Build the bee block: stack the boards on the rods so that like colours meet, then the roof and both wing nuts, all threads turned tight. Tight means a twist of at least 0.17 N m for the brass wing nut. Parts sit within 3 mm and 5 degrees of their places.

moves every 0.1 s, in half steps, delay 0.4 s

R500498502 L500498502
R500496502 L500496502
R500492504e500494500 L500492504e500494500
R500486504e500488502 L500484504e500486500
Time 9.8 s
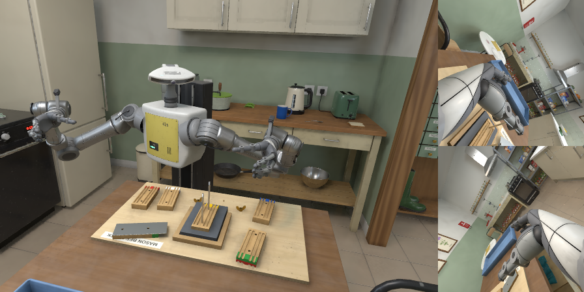C520 R357571478581503441441518421104t509490633i525612635m507613635r489613631e306632576 L525578444412501452453482586103t509510633i525388635m506387635r489387631e579628554

R500480504e502482502 L500478504e500480500
R500474502e502476500 L500472502e500474500
R500466502e500468500 L500466502e500468500
R500460502e500462500 L500460502e500462500
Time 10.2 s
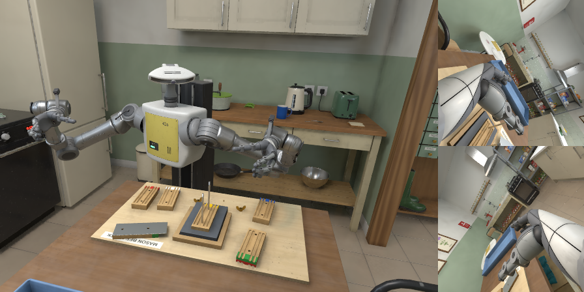C520 R357569478581503441441518421104t509490633i525612635m507613635r489613631e306631576 L525577444412501452453482586103t509510633i525388635m506387635r489387631e579627554

R500456504e500458500 L500456502e500456500
R500450504e498454498 L500450504e502452498
R500448504e496450496 L500448504e504452496
R500452502e498454496 L500450502e504454496
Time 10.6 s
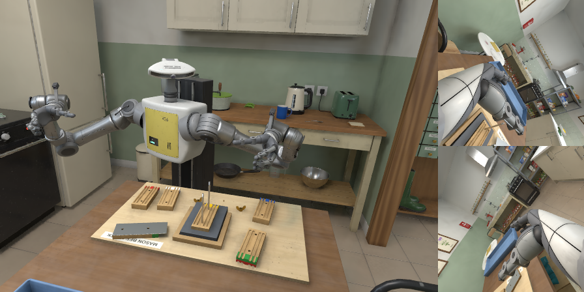C520 R357563478581503441441518421104t509490633i525612635m507613635r489613631e306626576 L525571444412501452453482586103t509510633i525388635m506387635r489387631e579622554

R500458502e500460500 L500456502e500458498
R500456502e500458500 L500456502e500458500
R500456504e500458500 L500456504e500458500
R500456504e500460500 L500456504e500458500
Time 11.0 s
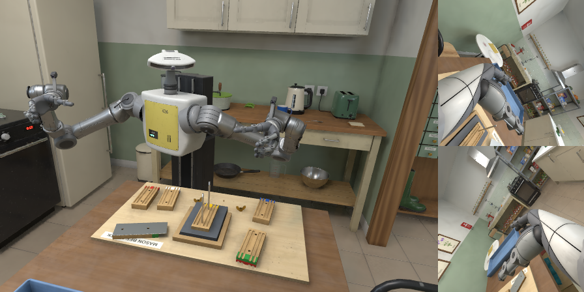C520 R357552478581503441441518421104t509490633i525612635m507613635r489613631e306615576 L525560444412501452453482586103t509510633i525388635m506387635r489387631e580612554

R500456504e500460500 L500456504e500458500
R500458502e500460500 L500458502e500460500
R500458502e500460500 L500458502e500460498
R500460502e500462500 L500458502e500460500
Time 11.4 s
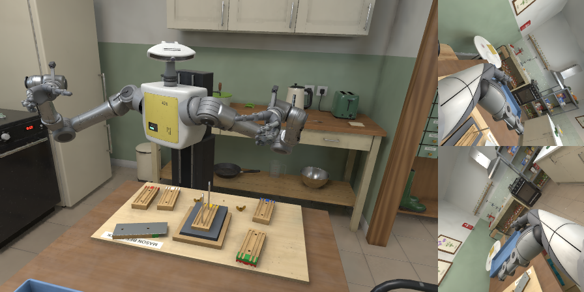C520 R357542478581503441441518421104t509490633i525612635m507613635r489613631e305604575 L525549444412501452453482586103t509510633i525388635m506387635r489387631e580600553

R500460504e502462502 L500460504e500462500
R500458504e500460500 L500458504e500460500
R500456504e500460500 L500456504e500458498
R500458504e500460500 L500458502e500458500
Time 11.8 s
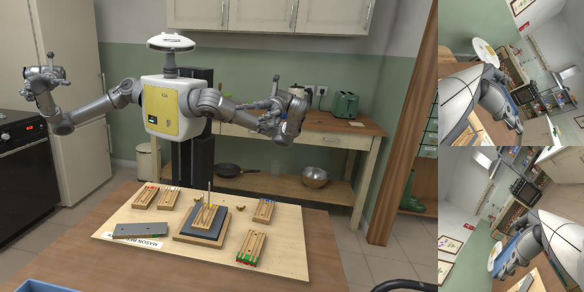C520 R357533478581503441441518421104t509490633i525612635m507613635r489613631e305595575 L525540444412501452453482586103t509510633i525388635m506387635r489387631e580591553

R500458502e500458500 L500456502e500458498
R500458502e500458500 L500456504e500458500
R500458504e500460500 L500458504e500460500
R500460504e500462500 L500460504e500460500
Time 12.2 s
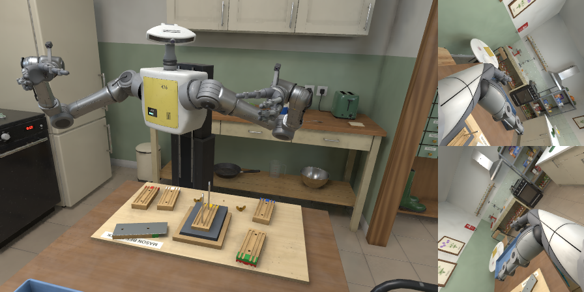C520 R357524478581503441441518421104t509490633i525612635m507613635r489613631e306586575 L525531444412501452453482586103t509510633i525388635m506387635r489387631e580582553

R500460504e500462500 L500460504e500460500
R500460504e500462500 L500460502e500460498
R500460504e502462500 L500460502e500462498
R500456502e500460500 L500456504e500458498
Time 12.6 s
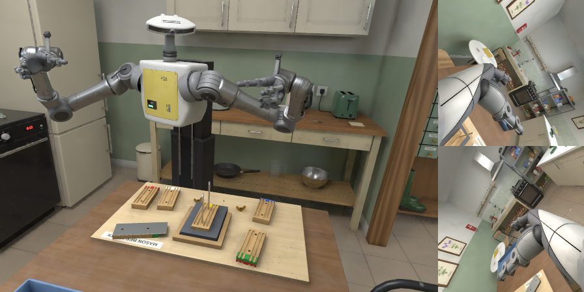C520 R358515478581503441441518421104t509490633i525612635m507613635r489613631e305577575 L525522444412501452453482586103t509510633i525388635m506387635r489387631e580573554

R500454502e500458498 L500454504e500456498
R500456504e500458500 L500454504e502456498
R500460504e500462500 L500458504e500460500
R500460504e500462500 L500458504e500460500
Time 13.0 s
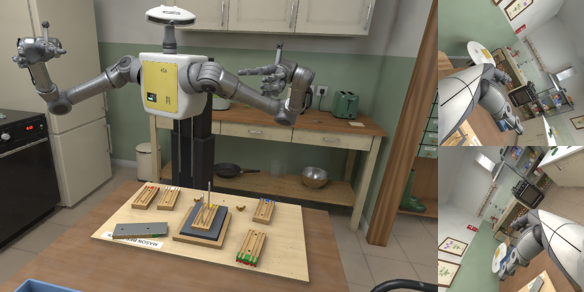C520 R358506478581503441441518421104t509490633i525612635m507613635r489613631e305568575 L525514444412501452453482586103t509510633i525388635m506387635r489387631e580564554

R500458504e500460500 L500458502e500460498
R500458504e500460500 L500458502e500460498
R500460504e500462500 L500460504e500460500
R500462504e500464500 L500462504e500462500
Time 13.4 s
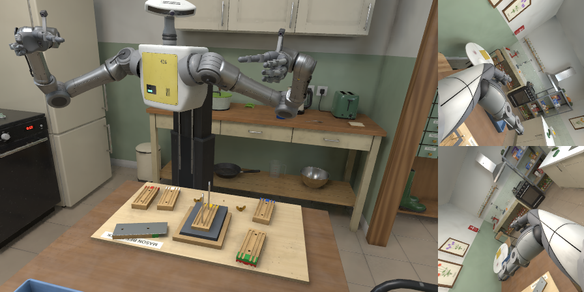C520 R358497478581503441441518421104t509490633i525612635m507613635r489613631e306559575 L525504444412501452453482586103t509510633i525388635m506387635r489387631e580555554

R500460504e500462500 L500460504e500462498
R500458502e500462500 L500458504e500460498
R500458502e502460500 L500458504e500460500
R500456504e500460500 L500456504e500458500
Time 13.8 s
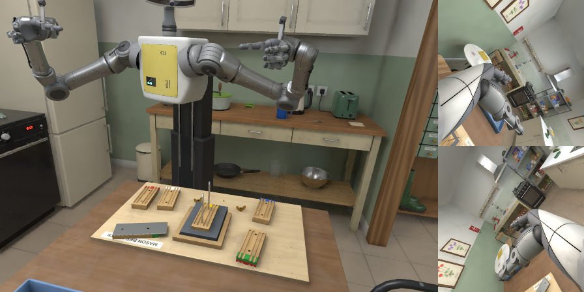C520 R358488478581503441441518421104t509490633i525612635m507613635r489613631e305550576 L525496444412501452453482586103t509510633i525388635m506387635r489387631e580546554

R500456504e500460500 L500456504e500458498
R500460504e502462502 L500460504e500460500
R500468504e504468504 L500466504e496464502
R500474504e504474504 L498472504e496472502
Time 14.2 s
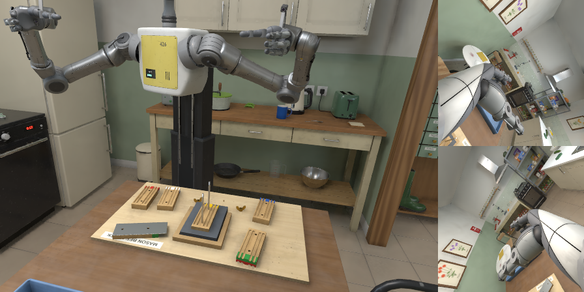C520 R358481478581503441441518421104t509490633i525612635m507613635r489613631e306544575 L525488444412501452453482586103t509510633i525388635m506387635r489387631e580540554

R500480504e502480502 L500480504e498480500
R500486504e500488500 L500486502e500486500
hold
hold
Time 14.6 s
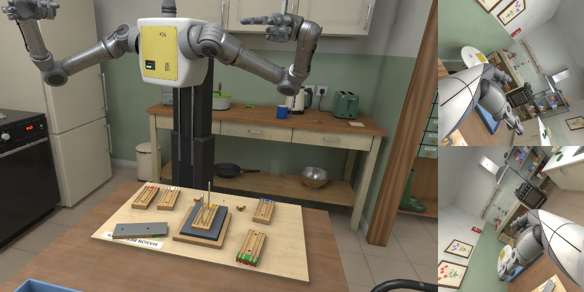C520 R358472478581503441441518421104t509490633i525612635m507613635r489613631e306534576 L525480444412501452453482586103t509510633i525388635m506387635r489387631e579530554

hold
hold
R500496504
Li498500500m499513500r500505501
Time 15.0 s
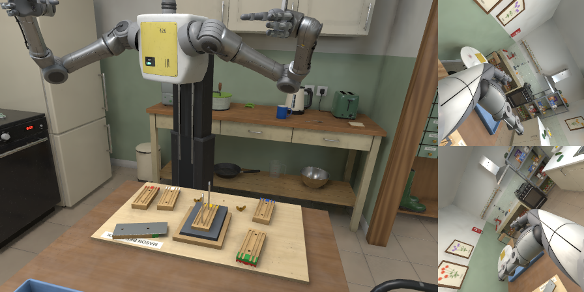C520 R357471478581503441441518421104t509490633i525612635m507613635r489613631e306532576 L525478444412501452453482586103t509510633i525388635m506387635r489387631e579528554

Li495500500m499542489r499529498
Li493500500m499560463r499563474
Li494500500m501549448r501562447
Li496500500m501523458r505535447
Lm501505480r503509468
Lm500501494r499502491
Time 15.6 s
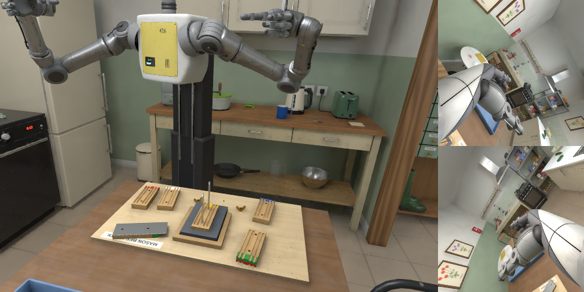C520 R358471478581503441441518421104t509490633i525612635m507613635r489613631e306532576 L525478444412501452453482586085t509510633i520388635m506430623r484421628e579528554

Lr500500495
L502500502502500502500t501495501i500503501m500500499
L506504501506498505500t501492501i500506501r500499497
L512512495511498509500t502490500i500509500
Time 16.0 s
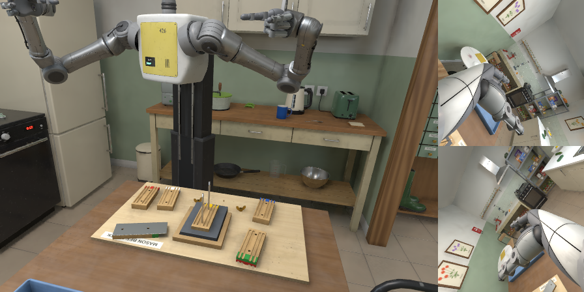C520 R357471478581503441441518421104t509490633i525612635m507613635r489613631e306532576 L525478444412501452453482586073t509510633i516389635m506453582r490457576e579528554

L521524490519496514500t502490500i500510500
L530536483528494521500t502491500i500509500e501504492
L536548479536492527500t500492501i500507501m500500499r500500499e499508488
L540558475542488530500t500499500i500499500m501500500e506488499
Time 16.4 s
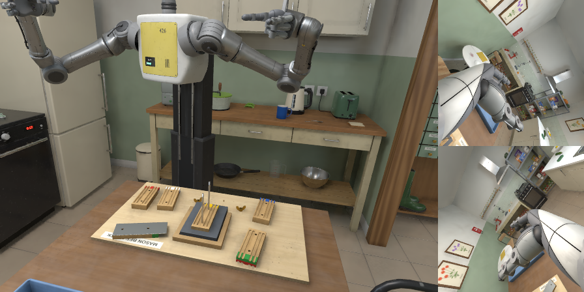C520 R357471478581503441441518421104t509490633i525612635m507613635r489613631e306532576 L527480443413500451453476585061t510502634i516396636m506453580r489456572e580527555

L542564476543486532500t500499500i500500499e506486499
L540566481543484532500t500491500i500507500m500500499e501504490
L539570485543482532500t500501500i500498500m499500500e501500494
L537574485543480532500t500501500i500499500
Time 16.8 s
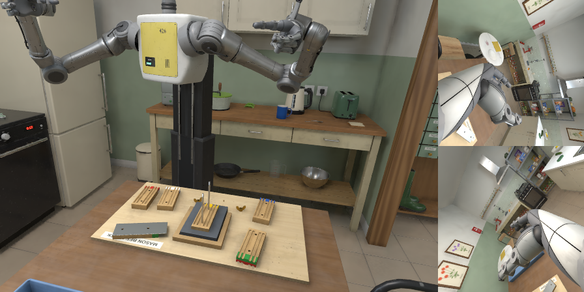C520 R357471478581503441441518421104t509490633i525612635m507613635r489613631e306532576 L533489438415497447455451575048t511493634i516405636m506453580r489457571e579528554

L533578489541480532500i500498499m500500501r500500501
L531582495539478532500
L530584501539476532500
L528584504539474532500
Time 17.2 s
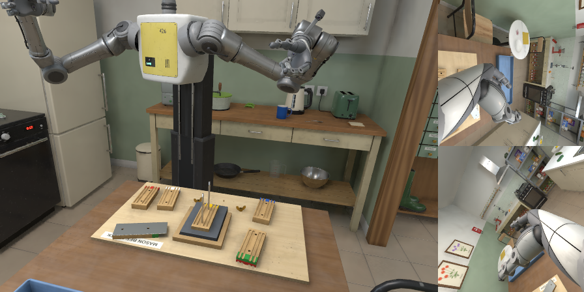C520 R358471478581503441441518421104t509490633i525612635m507613635r489613631e306532576 L544507432425496434466417544047t512492634i516404636m506453580r489457571e580527553

L523586508539474532500
L521588512537474531500
L519590516537474533500
L516590520537472533500
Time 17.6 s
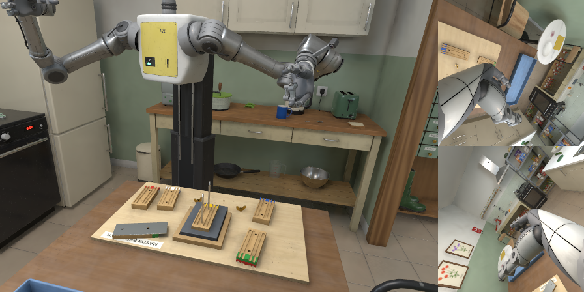C520 R358471478581503441441518421104t509490633i525612635m507613635r489613631e306532576 L551526430438501421484402511047t511493634i516406635m507453580r489457572e580526555

L514590525535472533500
L511590531535472533500
L507590535535472535500
L505590537535472535500
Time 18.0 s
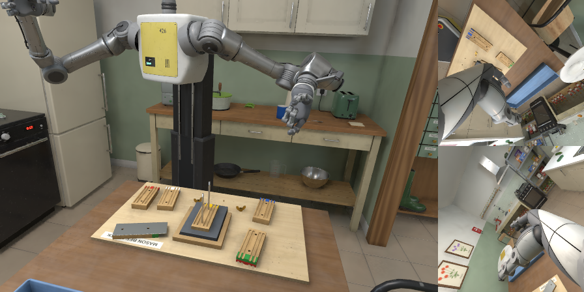C520 R358471478581503441441518421104t509490633i525612635m507613635r489613631e306532576 L556547433454511412510402482047t511493634i516406635m507453580r489457572e579528557

L502590542535474535500
L500586546535474535500
L500584550535474535500
L497584554535474535500e478528516
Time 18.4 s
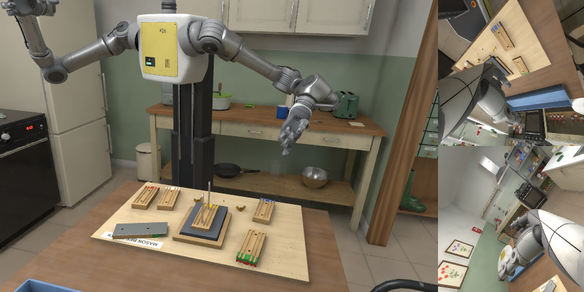C520 R358471478581503441441518421104t509490633i525612635m507613635r489613631e306532576 L558565438467523408537414465047t511493634i516406635m507453580r489457572e577531559

L495582560535474535500e476530518
L493578562535476535500e478524518
L490576565535476535500e480522516
L490574565535478533500e479522514
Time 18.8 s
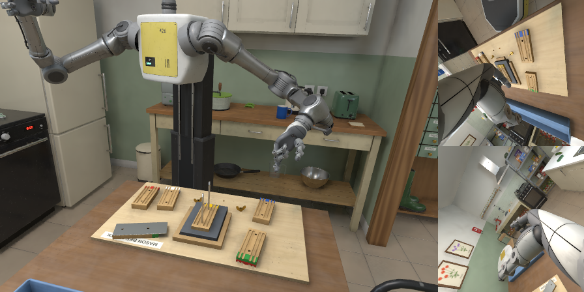C520 R358471478581503441441518421104t509490633i525612635m507613635r489613631e306532576 L559588450478542412569443456047t511493634i516406635m507453580r489457572e572538564

L489570561533480531500
L487562553530484527500
L490552543522488522500
L493540530515492515500
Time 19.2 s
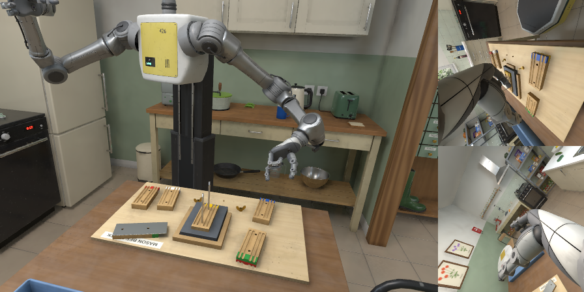C520 R358471478581503441441518421104t509490633i525612635m507613635r489613631e306532576 L558604462480557420587472458047t511493634i516406635m507453580r489457572e568542567

L495526516509496507500
L497514506
hold
L500500502500500500500
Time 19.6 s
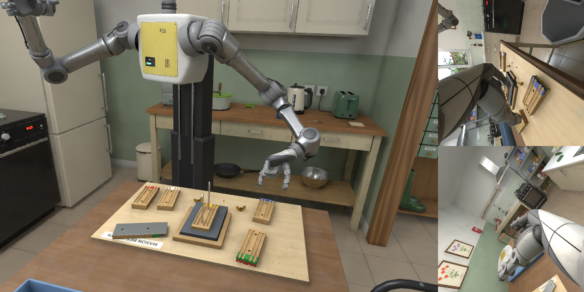C520 R357471478581503441441518421104t509490633i525612635m507613635r489613631e306532576 L555618473477568431594497466047t511493634i516406635m507453580r489457572e564547568

hold
hold
hold
hold
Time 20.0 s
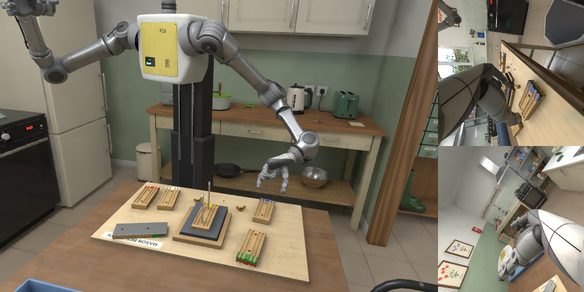C520 R357471478581503441441518421104t509490633i525612635m507613635r489613631e306532576 L555621474476570432594500467047t511493634i516406635m507453580r489457572e563548568

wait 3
L502496504
hold
L500498504
hold
hold
L494510499
L490522499500498500500
L486538499
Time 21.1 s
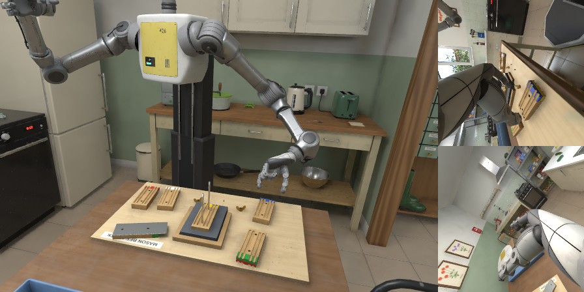C520 R357471478581503441441518421104t509490633i525612635m507613635r489613631e306532576 L555621475476570432594500467047t511493634i516406635m507453580r489457572e563548568

L486550499500498500500
L490552499
L496546502
L500532502
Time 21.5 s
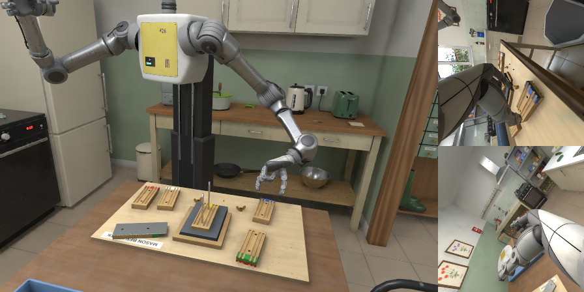C520 R357471478581503441441518421104t509490633i525612635m507613635r489613631e306532576 L553624474477570432595500467047t511493634i516406635m507453580r489457572e562549567

L500518502
hold
hold
hold
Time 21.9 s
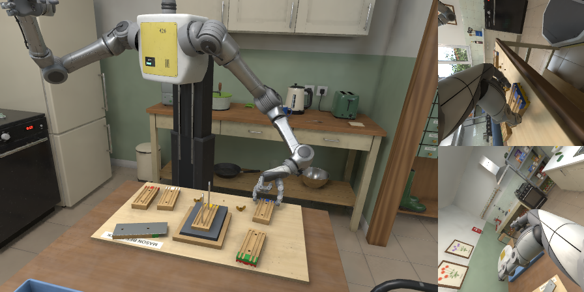C520 R357471478581503441441518421104t509490633i525612635m507613635r489613631e306532576 L552635474477569432595500468047t511493634i516406635m507453580r489457572e559555564

Lt500499499i500505500
Lt501496499i500508500
Lt501493500i500511500
Lt502490500i500506500
Lt502490500i500505500
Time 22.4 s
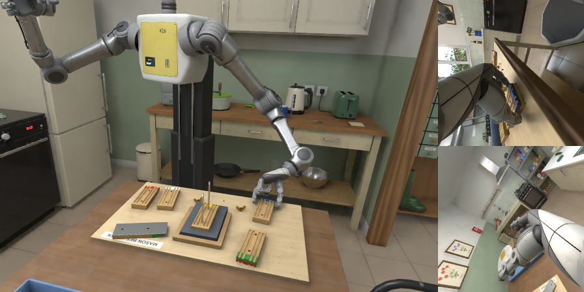C520 R357471478581503441441518421104t509490633i525612635m507613635r489613631e306532576 L552637474477570432595500468047t511493634i516406635m507453580r489457572e558556562

Lt500498500i500504500r500500499
Lt500491499i501515498m500500497r500500497
Lt500482498i502524496
Lt501477497i503524495m500500496r500500497
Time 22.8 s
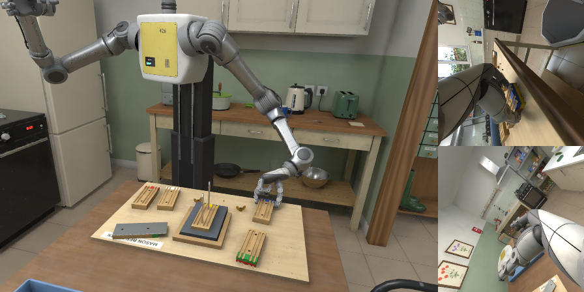C520 R357471478581503441441518421104t509490633i525612635m507613635r489613631e306532576 L552637474477570432595500468036t513486634i516415635m507453580r489457572e558556562

Lt502474496i503524495m500500497r500500497
Lt502473496m500500497r500500497
Lt502473496m500500497r500500497
Lt502474496m500500497r500500497
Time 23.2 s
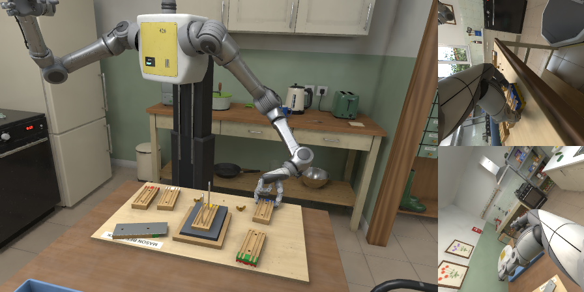C520 R357471478581503441441518421104t509490633i525612635m507613635r489613631e306532576 L552637474477570432595500468035t512487634i516418635m507453578r489456569e558556562

L500494502t502474495m500500497r500499497
L500484502t502474495m500500497r500499497
L496468500t502474495m500500497r500499497
L486452497498498500500t502475496i502525494m500500497r500499498e504488522
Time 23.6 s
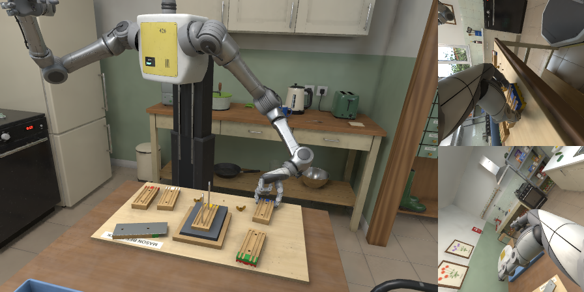C520 R357471478581503441441518421104t509490633i525612635m507613635r489613631e306532576 L552637474477570432595500468034t513486634i517418635m507453574r489456565e558556562

L471440491t502475496m500499497e501486530
L455432486498498502500t502475496r500498499
L440430479496496502500t502475495
L426434473496496502500t502475495
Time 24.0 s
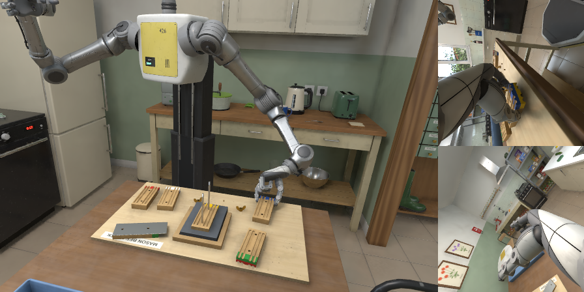C520 R358471478581503441441518421104t509490633i525612635m507613635r489613631e306532576 L551632473477570432595500468034t513486634i517418635m507453570r489455562e559554566

L418438473496496504500t502475496
L416440470496496504500t502475496
L414440470496496502500t502475496
L414440470496496502500t502475496e501506488
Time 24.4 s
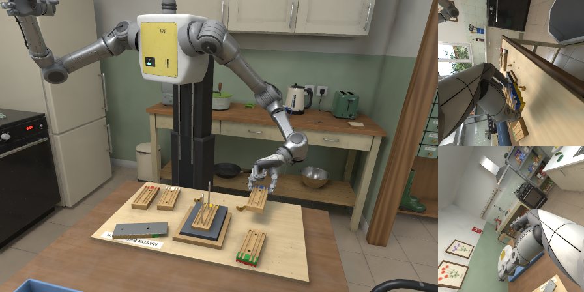C520 R357471478581503441441518421104t509490633i525612635m507613635r489613631e306532576 L540618469480569430596499471035t513486634i517418635m507452568r489453560e560550571

L416440470496496502500t502475496e502508480
L416442468496496502500t502475496
L422454473496498504500t502475496
L434472476496498504500t502475496
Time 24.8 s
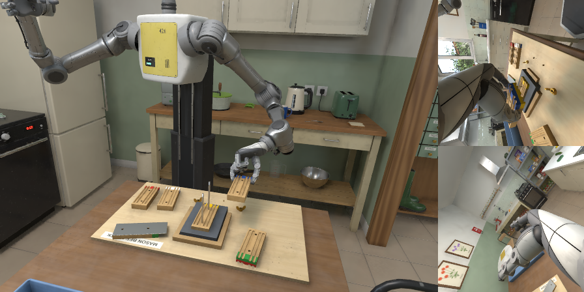C520 R357471478581503441441518421104t509490633i525612635m507613635r489613631e306532576 L524606463481568429597499474035t513486634i517418635m507452568r489453560e560550571

L451490482t502475496
L467504489498498502500t502475496
L482514496t502475496
L494516501498500500500t502475496
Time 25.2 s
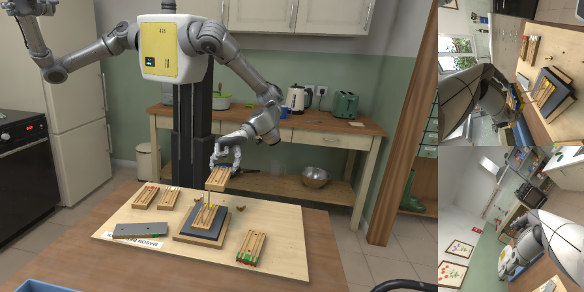C520 R357471478581503441441518421104t509490633i525612635m507613635r489613631e306532576 L504594456483566426597500478035t513486634i517418635m507452568r489453560e562552564

L498512502t502475496
L500504502t503475496
Lt503475496
Lt503475496
